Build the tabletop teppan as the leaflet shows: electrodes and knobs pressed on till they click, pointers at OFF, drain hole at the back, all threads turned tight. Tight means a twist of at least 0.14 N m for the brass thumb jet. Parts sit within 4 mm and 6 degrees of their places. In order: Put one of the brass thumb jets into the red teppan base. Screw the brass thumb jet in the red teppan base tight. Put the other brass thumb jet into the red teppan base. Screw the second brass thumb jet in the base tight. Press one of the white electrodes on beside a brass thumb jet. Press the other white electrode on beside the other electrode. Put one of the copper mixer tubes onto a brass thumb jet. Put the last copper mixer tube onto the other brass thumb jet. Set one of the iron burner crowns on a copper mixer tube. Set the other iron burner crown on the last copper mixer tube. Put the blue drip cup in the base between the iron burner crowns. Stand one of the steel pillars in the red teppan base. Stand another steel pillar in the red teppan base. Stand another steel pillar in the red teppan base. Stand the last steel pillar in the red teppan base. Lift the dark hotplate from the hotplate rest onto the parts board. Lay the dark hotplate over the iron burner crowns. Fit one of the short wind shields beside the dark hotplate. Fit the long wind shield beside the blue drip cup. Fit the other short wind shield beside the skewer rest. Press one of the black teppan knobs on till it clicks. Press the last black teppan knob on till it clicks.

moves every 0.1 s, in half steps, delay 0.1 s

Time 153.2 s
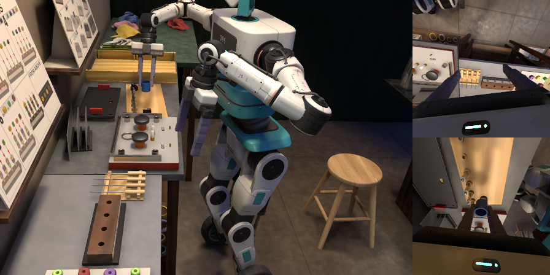C531 R448672637497591459600500492037e480610733 L497651499480598492537500407128e575613480

R488490399497530500500e417502435
R488492402499532498500
R488490402500532500500
R490490401498532501500
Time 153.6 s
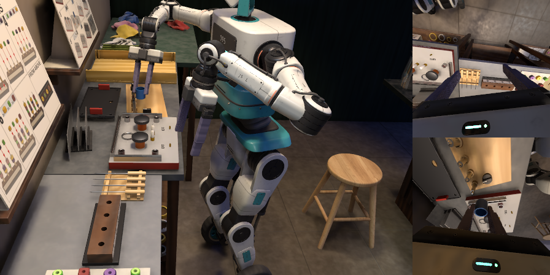C531 R446670614487591461595500469037e461611715 L497651499480598492537500407128e575613480

R488490399497532500500
R490492401499530498500
R490494401500530500500e455488383
R490502401498530501500
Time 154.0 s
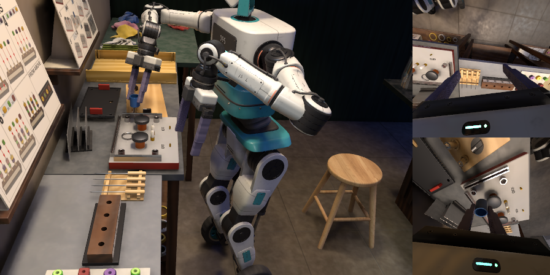C531 R443668592478591465585500447037e449610690 L497651499480598492537500407128e575613480

R490512405498530501500
R491534415499528498500
R492552427499524498500
R496558454498514501500
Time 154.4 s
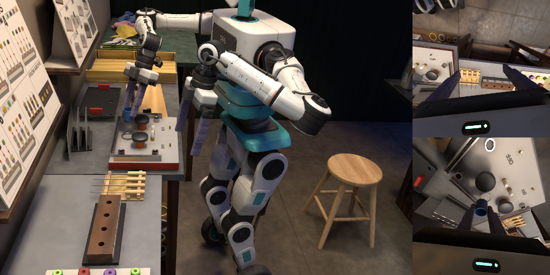C531 R441675573472591471572500431037e446613666 L497651499480598492537500407128e575613480

R499552483
R499532498
R500510500499500498500
hold
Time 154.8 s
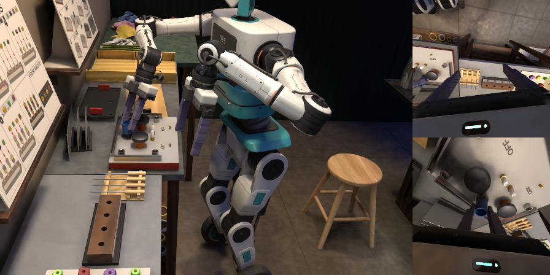C531 R441682570470591470571500429037e446617664 L497651499480598492537500407128e575613480

R501500502
R500502503
R500508503
R500514500500500503500
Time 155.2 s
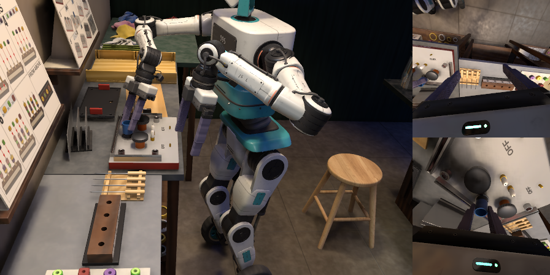C531 R441683570471591470571500429037e446618664 L497651499480598492537500407128e575613480

R500522500
R501526502500500500500
R501516502
hold
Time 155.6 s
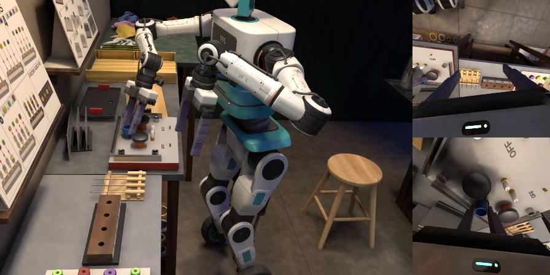C531 R441687570470591470570500429037e447620664 L497651499480598492537500407128e575613480

hold
R500502500500500500511
hold
hold
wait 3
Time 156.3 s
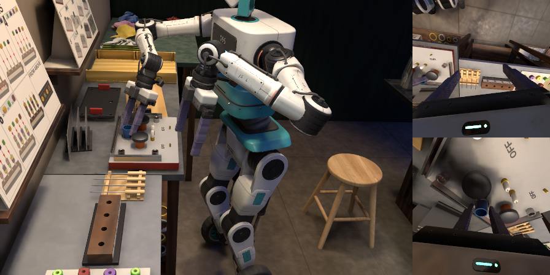C531 R441688571470591470570500429048e447620664 L497651499480598492537500407128e575613480

R499490498e499488498
R499474498
R500462500
R501460502
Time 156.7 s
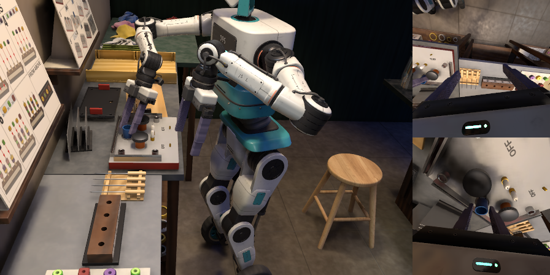C531 R441684570470591470570500429048e446617664 L497651499480598492537500407128e575613480

R499460518502492499500
R499460550503480500500
R495466581503468500476
R495478596503460497500
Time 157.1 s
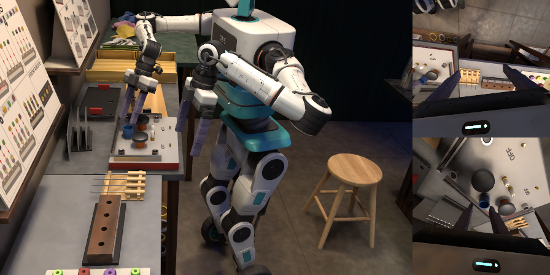C531 R441675578473591468578501437048e446613677 L497651499480598492537500407128e575613480

R496490603506458498500e524488619
R497494605506458498500e534490616
R497496605506458498500e541490606
R497496605504456499500
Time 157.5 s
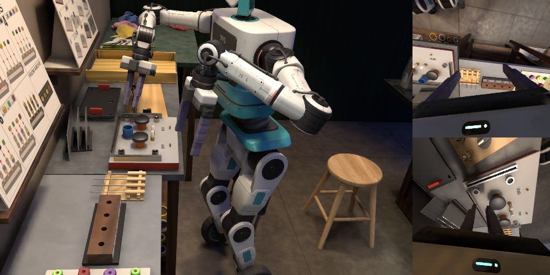C531 R440672601485592464594501465024e454611703 L497651499480598492537500407128e575613480

R496500603504456499500
R496504603506458498500
R497512589506462498500
R499520562504470499500
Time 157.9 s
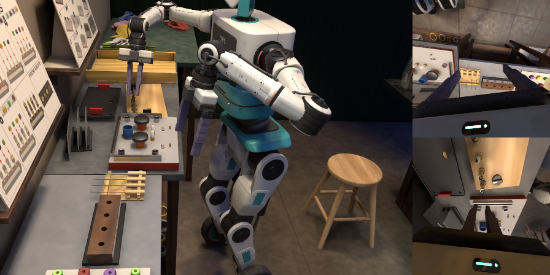C531 R439672624498593464600500496024e465611720 L497651499480598492537500407128e575613480

R499520534503482500500
R498512514503492500500
hold
hold
